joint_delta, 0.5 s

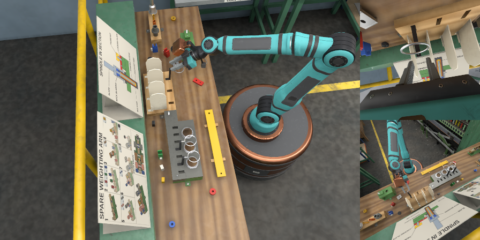R joints 48 -18 128 56 25 -66, 499 -365 959, 78 -34 -53, 40 92 1, 32. Camera 975 459 2227, -24 -38 -89, -85 53 0

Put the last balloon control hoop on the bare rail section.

R486525505538469460500
